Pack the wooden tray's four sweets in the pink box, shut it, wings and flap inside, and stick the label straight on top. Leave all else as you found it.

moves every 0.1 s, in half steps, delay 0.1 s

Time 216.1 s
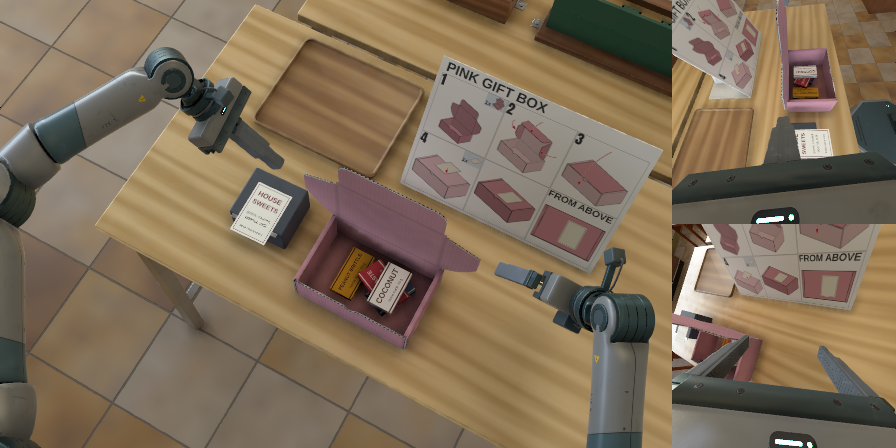C567 R578834364472584546585545472128e583808253 L467824418560576475462500408000e357781381

L513520509502516501500
L505508503
hold
hold
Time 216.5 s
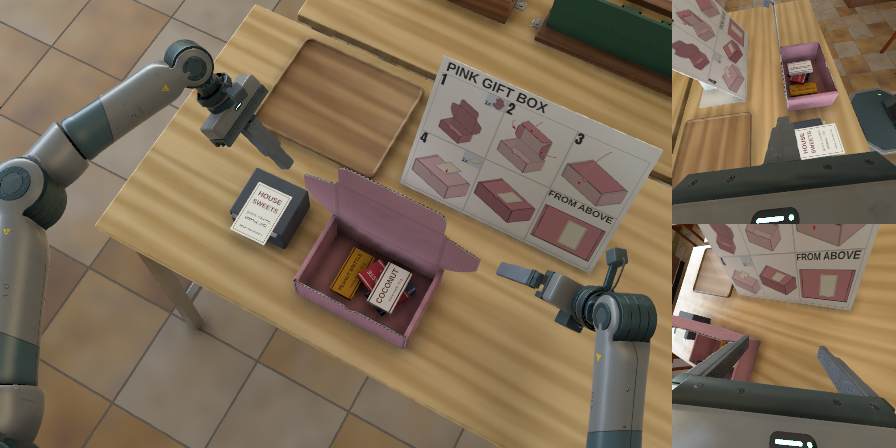C567 R579835364472584547585545471128e583809254 L469828420557576469453500412000e368784383

hold
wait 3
R501496498 L496496500
hold
hold
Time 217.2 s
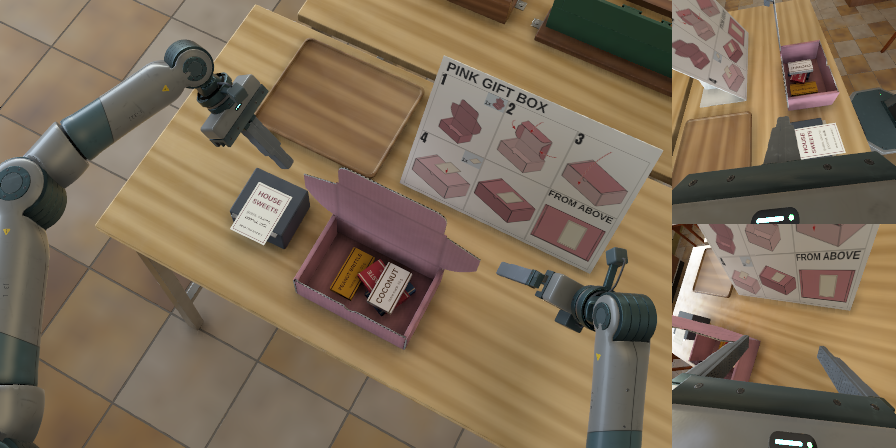C567 R579835364472584547585545471128e583809254 L469828420557577470453500412000e368784383

hold
R485498509 L518498487
R469498518 L536498478
R457498515 L540500466
R456498503 L528500463
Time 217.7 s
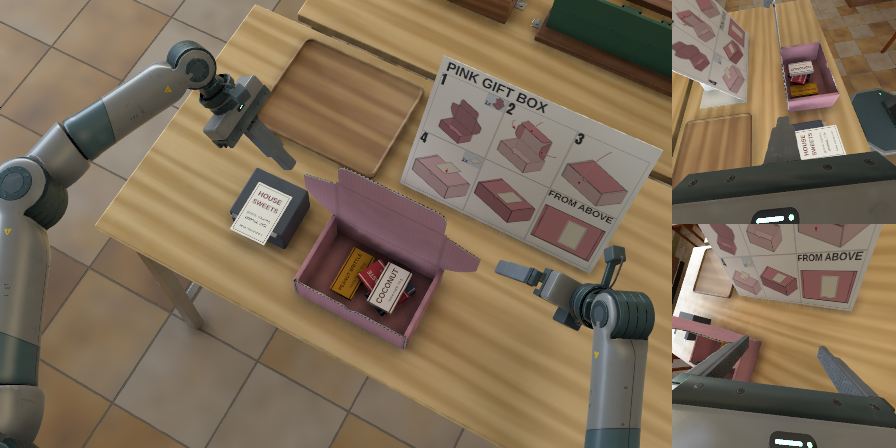C567 R577835366472584547585545471128e583809256 L472828419557577470453500412000e370784383

R459496486 L511498457
R463496476 L499496457
R466496471 L493496455
R466498471499498502500 L495498456
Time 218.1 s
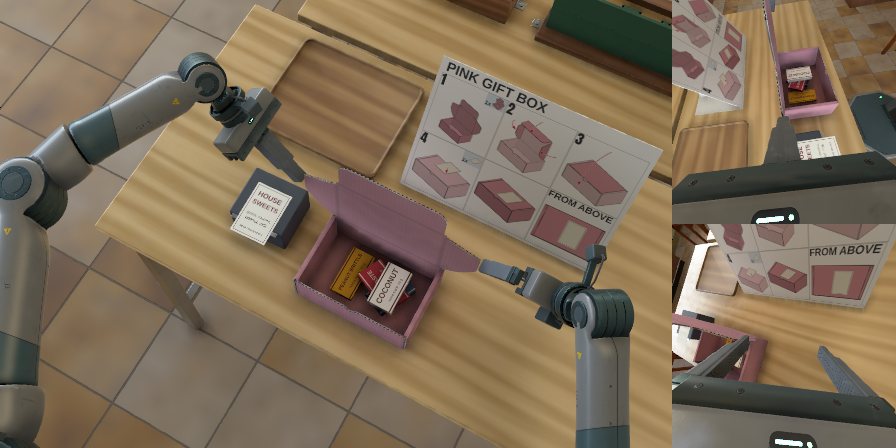C567 R571835365472584547585544471128e583810254 L475828413557577470453500412000e368784382

R459498471499498502500 L498498451
R453498473 L501498446
R447498476 L508498443
R444498481 L513498442
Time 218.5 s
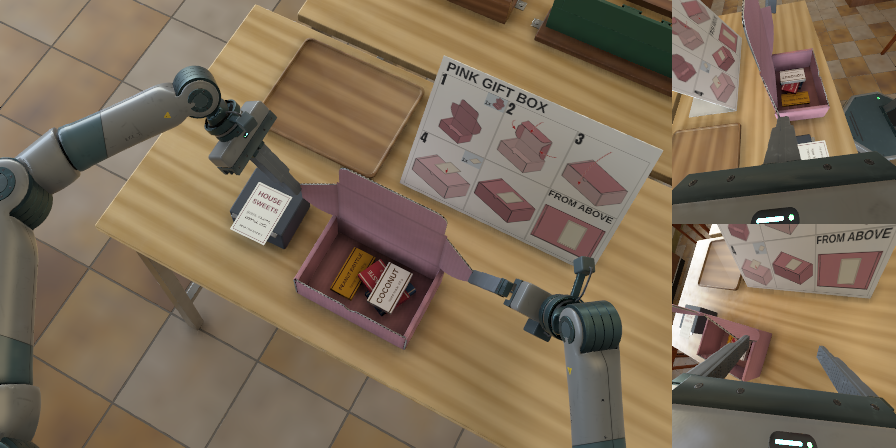C567 R564834359472584546585545471127e584811249 L474828404557577470453500412000e361783382

R445500489 L520500446
R446500496 L527500451
R444500507 L537502457
R450500511 L538502467e531492503
